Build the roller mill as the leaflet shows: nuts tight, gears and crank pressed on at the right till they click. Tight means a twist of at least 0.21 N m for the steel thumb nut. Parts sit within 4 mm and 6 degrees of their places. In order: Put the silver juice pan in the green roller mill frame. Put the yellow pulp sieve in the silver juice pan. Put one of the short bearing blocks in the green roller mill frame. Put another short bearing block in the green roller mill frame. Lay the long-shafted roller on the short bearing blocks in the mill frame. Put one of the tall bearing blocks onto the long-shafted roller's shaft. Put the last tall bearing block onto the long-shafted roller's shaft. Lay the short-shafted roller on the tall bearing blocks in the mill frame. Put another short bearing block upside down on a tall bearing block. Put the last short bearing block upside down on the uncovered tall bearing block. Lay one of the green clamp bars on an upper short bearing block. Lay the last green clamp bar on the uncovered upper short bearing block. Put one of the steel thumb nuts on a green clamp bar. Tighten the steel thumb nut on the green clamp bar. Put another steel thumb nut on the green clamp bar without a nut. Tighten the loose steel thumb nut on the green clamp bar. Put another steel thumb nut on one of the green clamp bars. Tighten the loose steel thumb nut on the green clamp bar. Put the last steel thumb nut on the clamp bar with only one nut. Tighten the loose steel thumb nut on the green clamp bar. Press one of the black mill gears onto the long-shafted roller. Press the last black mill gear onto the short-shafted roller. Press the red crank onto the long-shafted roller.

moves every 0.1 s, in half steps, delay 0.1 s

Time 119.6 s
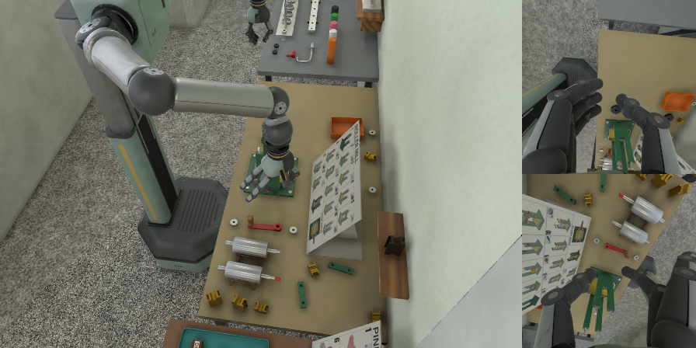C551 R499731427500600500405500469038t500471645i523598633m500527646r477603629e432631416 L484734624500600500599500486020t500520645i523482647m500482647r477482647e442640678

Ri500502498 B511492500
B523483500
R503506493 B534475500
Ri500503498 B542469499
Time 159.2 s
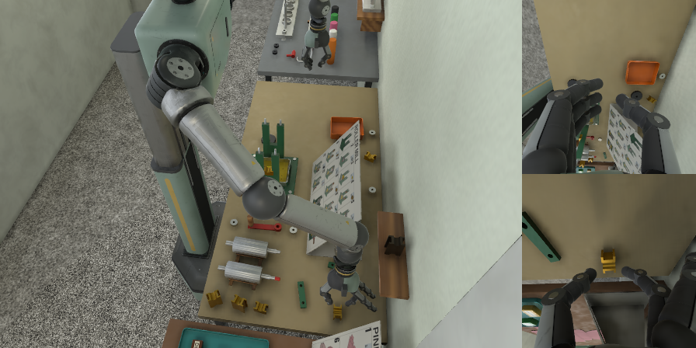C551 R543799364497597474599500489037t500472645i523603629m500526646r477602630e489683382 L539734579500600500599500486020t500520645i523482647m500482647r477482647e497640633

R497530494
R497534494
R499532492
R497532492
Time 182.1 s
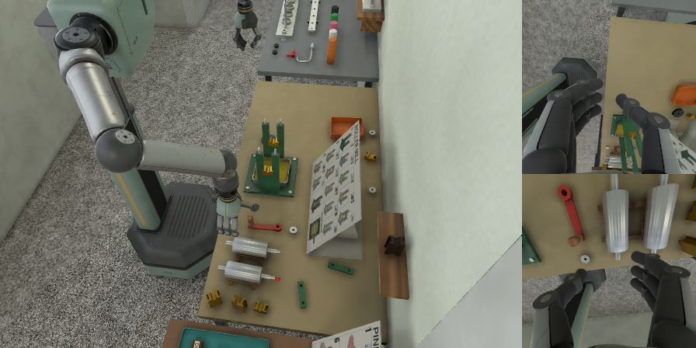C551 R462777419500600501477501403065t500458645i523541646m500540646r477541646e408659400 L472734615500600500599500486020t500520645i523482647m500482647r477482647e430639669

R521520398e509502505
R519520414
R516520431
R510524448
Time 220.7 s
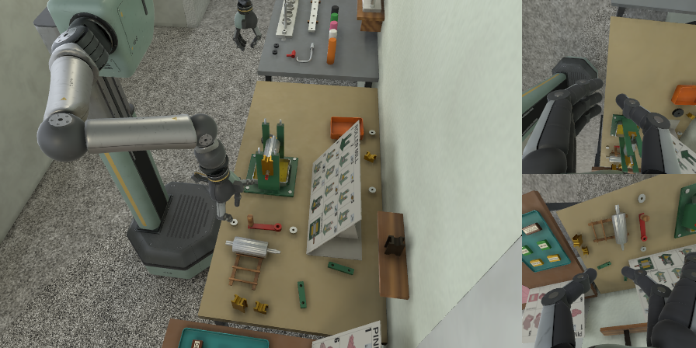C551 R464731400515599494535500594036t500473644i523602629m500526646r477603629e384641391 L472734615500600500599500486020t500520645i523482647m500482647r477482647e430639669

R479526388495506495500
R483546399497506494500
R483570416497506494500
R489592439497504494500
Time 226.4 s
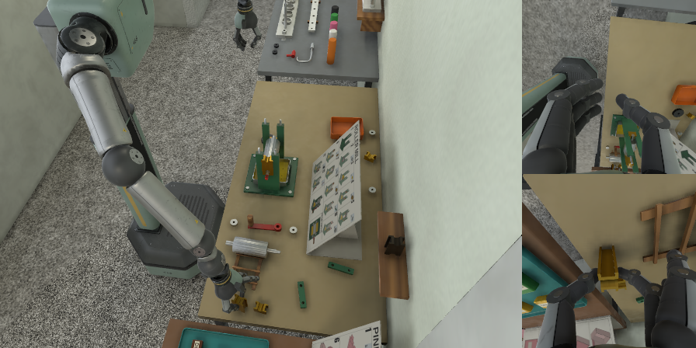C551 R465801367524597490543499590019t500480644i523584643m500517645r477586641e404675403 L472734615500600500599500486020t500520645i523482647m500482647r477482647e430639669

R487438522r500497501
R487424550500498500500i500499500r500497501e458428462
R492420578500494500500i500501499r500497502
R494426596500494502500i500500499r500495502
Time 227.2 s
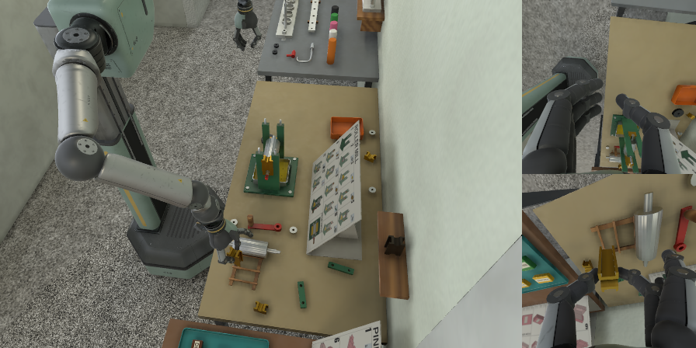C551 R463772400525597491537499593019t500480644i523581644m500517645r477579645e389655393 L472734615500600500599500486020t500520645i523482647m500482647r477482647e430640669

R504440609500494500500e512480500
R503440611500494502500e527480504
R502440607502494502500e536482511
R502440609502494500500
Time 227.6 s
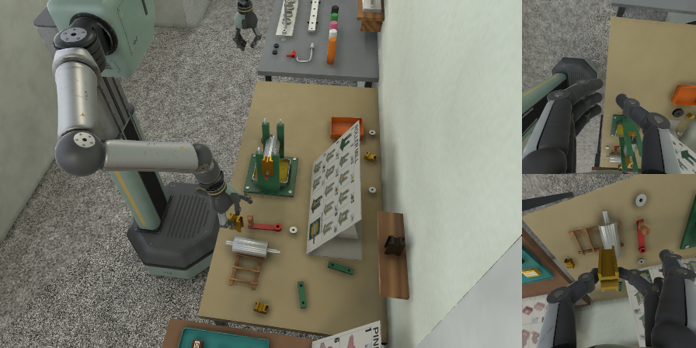C551 R464759424525597492533499594019t500480644i523579645m500517645r477578645e393651393 L472734615500600500599500486020t500520645i523482647m500482647r477482647e430640669

R503440611500494500500
R502440609500494500500
R502440609500494500500
R504440609500496502500e587472541
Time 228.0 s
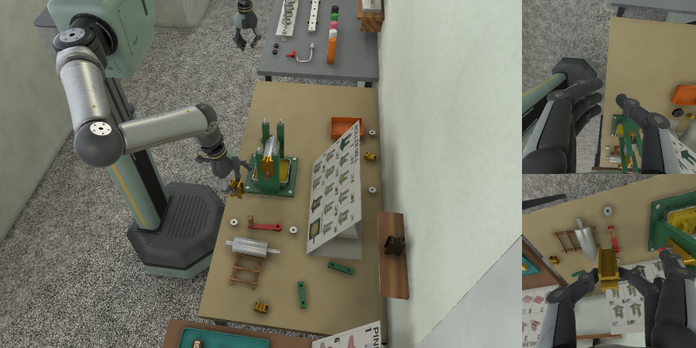C551 R464746447525596493528499596019t500480644i523579645m500517645r477578645e406648398 L472734615500600500599500486020t500520645i523482647m500482647r477482647e430640669

R509444610500496502500e593468555
R513448613500494500500e599460566
R519454614500494500500e599446580
R527462611502494500500e593434595
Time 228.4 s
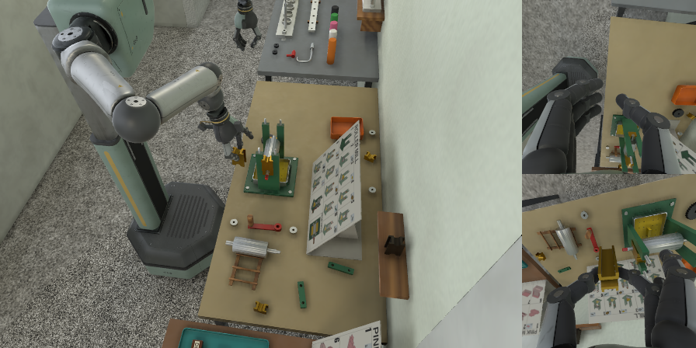C551 R468734472526597495525499597019t500481644i523579645m500517645r477578645e427639412 L472734615500600500599500486020t500520645i523482647m500482647r477482647e430639669

R537472608500494500500e584448603
R549478610500494500500e577470606
R554492605500494500500e563490598
R562498604502494500500e556504601
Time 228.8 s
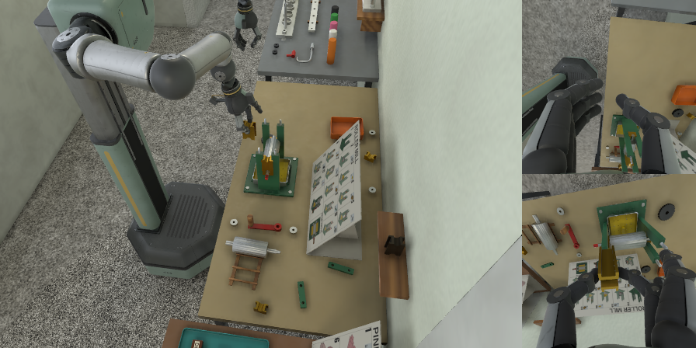C551 R478730496525597495520499598019t500481644i523579645m500517645r477578645e444632435 L472734615500600500599500486020t500520645i523482647m500482647r477482647e430640669

R559502592502494500500e544510590
R553506581e532506578
R542508562502496498500
R534508548500496498500
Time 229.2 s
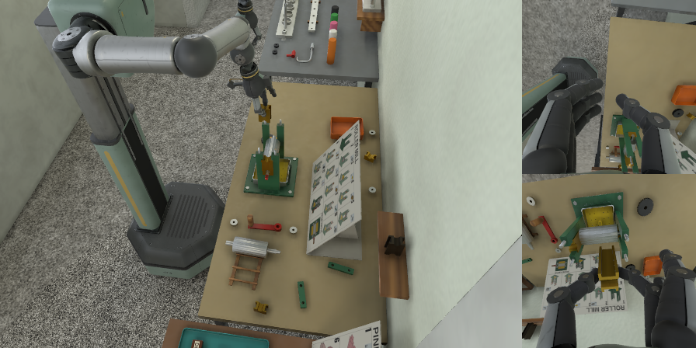C551 R490731514525597497517499599019t500481644i523579645m500517645r477578645e452634453 L472734615500600500599500486020t500520645i523482647m500482647r477482647e430640669

R524510537
R516516526
R508520515502498498500
R503518506
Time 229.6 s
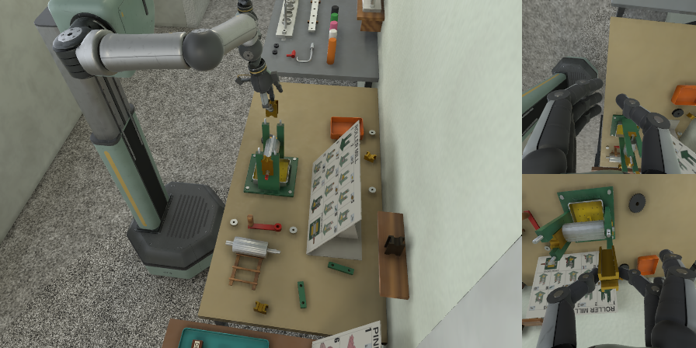C551 R495735521525597497516499599019t500481644i523579645m500517645r477578645e454637460 L472734615500600499599500486020t500520645i523482647m500482647r477482647e430640669

R500516502
R498514500
R496510499
R498504498
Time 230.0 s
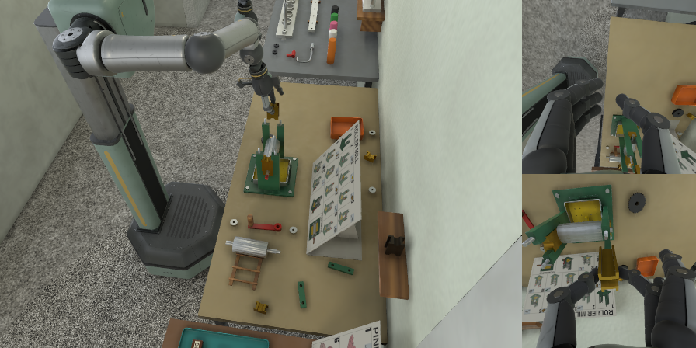C551 R495738521526597497515499599019t500481644i523579645m500517645r477578645e455639460 L472734615500600500599500486020t500520645i523482647m500482647r477482647e430640669

R498500498
hold
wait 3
R496498499
hold
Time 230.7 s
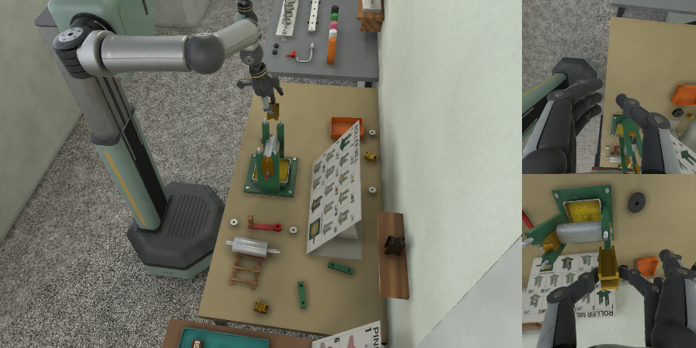C551 R495738521526597497515499599019t500481644i523579645m500517645r477578645e455639460 L472734615500600500599500486020t500520645i523482647m500482647r477482647e430640669

hold
hold
R495514497502500500500
R495528495506498499500
R495534495
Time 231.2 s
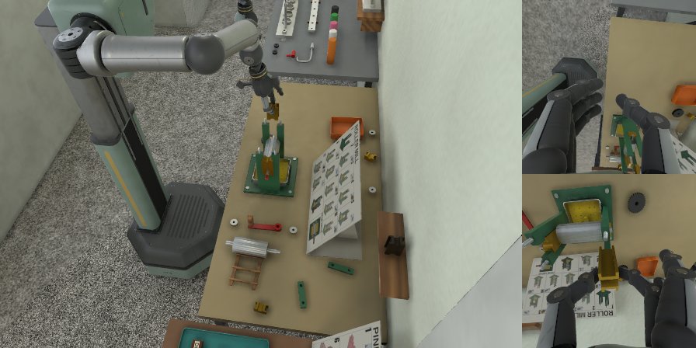C551 R495741521526597498515498599019t500481644i523579645m500517645r477578645e454641459 L472734615500600499599500486020t500520645i523482647m500482647r477482647e430640669

R495528497
R496516499500500498500
R496504501
hold
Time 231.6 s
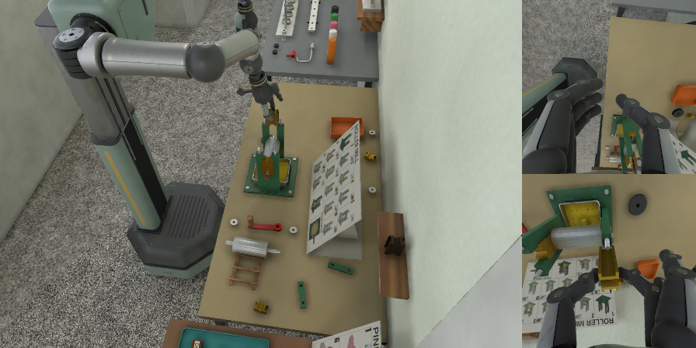C551 R495746520527596500515496599019t500481644i523579645m500517645r477578645e455644459 L472734615500600500599500486020t500520645i523482647m500482647r477482647e430640669

hold
hold
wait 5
R498500498
R500502500
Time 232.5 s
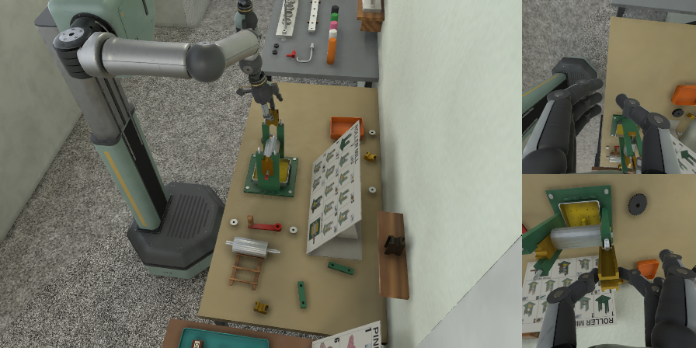C551 R495746520527596500515496599019t500481644i523579645m500517645r477578645e455644459 L472734615500600500599500486020t500520645i523482647m500482647r477482647e430640669

hold
R498502500
R496504499
R496508499
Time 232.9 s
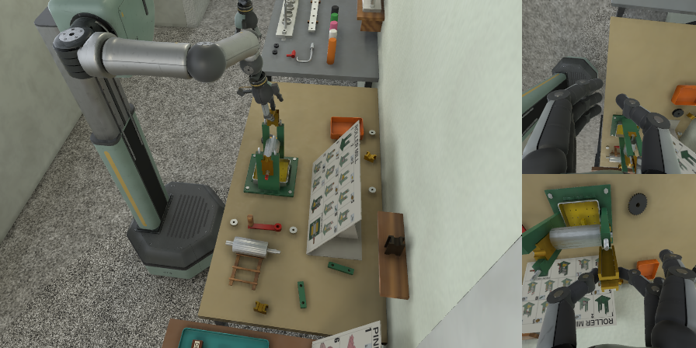C551 R495746521527596500515496599019t500481644i523579645m500517645r477578645e455645459 L472734615500600500599500486020t500520645i523482647m500482647r477482647e430640669

R498510498
R498510498t500520492i500499500m500469484
hold
hold
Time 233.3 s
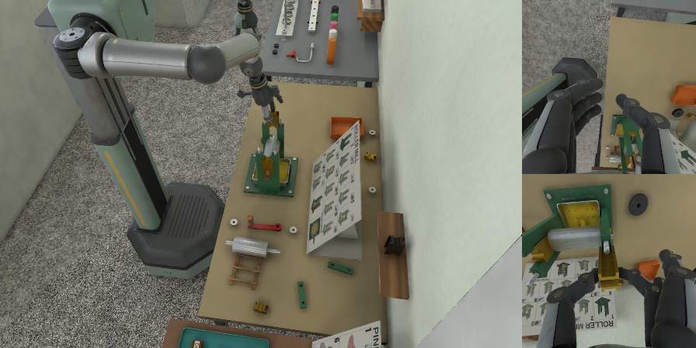C551 R495749521527596500515496599019t500480644i523578645m500517645r477578645e455646459 L472734615500600500599500486020t500520645i523482647m500482647r477482647e430640669

hold
R498524500502500500500e502508502
R498548500
R496554501502500500500
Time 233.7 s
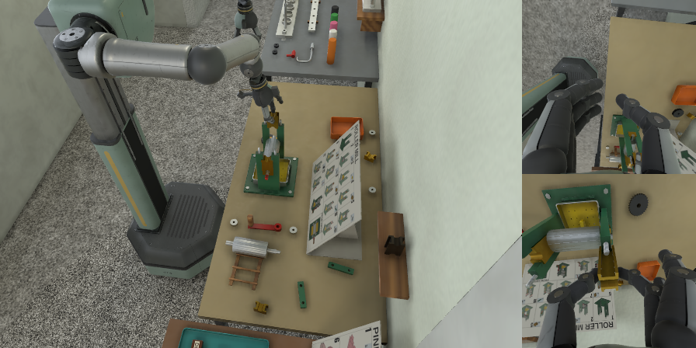C551 R495752521527596500515496599019t500480644i523578645m500517645r477578645e455649460 L472734615500600500599500486020t500520645i523482647m500482647r477482647e430640669

R496544501504500497500
R496526501
hold
hold
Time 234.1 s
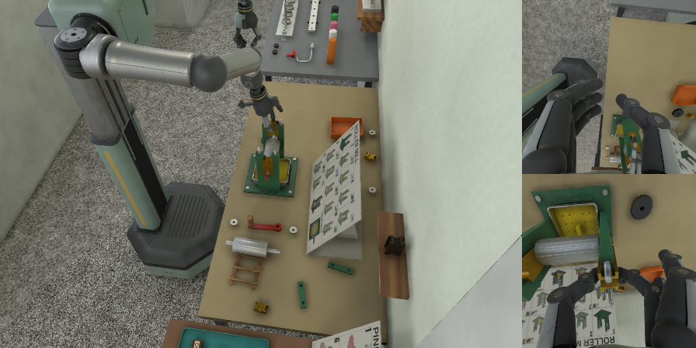C551 R495760521527596502515494599019t500480644i523578645m500517645r477578645e455653460 L472734615500600500599500486020t500520645i523482647m500482647r477482647e430640669

hold
R498500502
R498502502
R498506502
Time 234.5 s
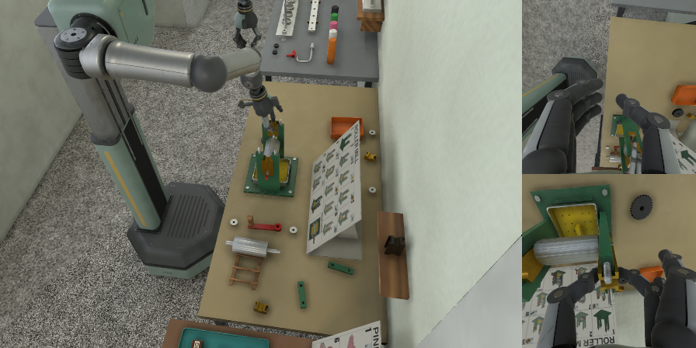C551 R495760521527596501515494599019t500480644i523578645m500517645r477578645e455654460 L472734615500600500599500486020t500520645i523482647m500482647r477482647e430640669

R498508502
R498510502
R498512502
R498512502
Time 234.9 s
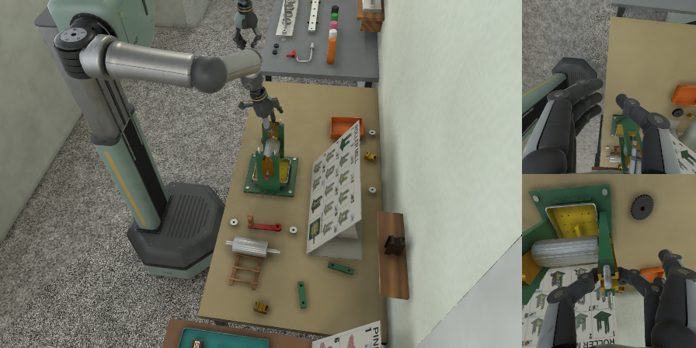C551 R495762521527596501515494599019t500480644i523578645m500516645r477578645e455655461 L472734615500600500599500486020t500520645i523482647m500482647r477482647e430640669

R498512502
R498512502
R496512503
R496512503
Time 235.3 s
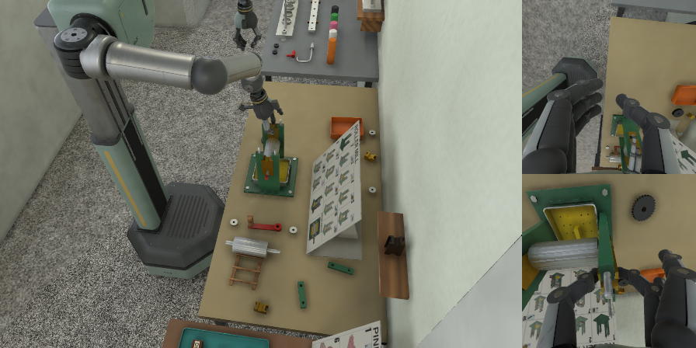C551 R495765521527596501515494599019t500480644i523578645m500516645r477578645e454657461 L472734615500600500599500486020t500520645i523482647m500482647r477482647e430640669

R498512502
R498510502
R496510503
R498512502
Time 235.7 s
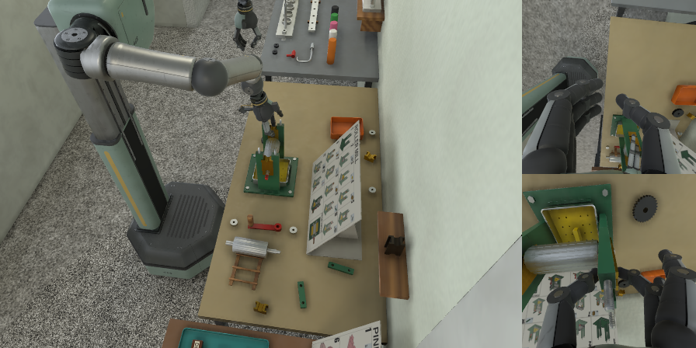C551 R495767521527596501515494599019t500480644i523578645m500516645r477578645e454658462 L472734615500600500599500486020t500520645i523482647m500482647r477482647e430640669

R498510502
R498500500500500500500
hold
R498500500
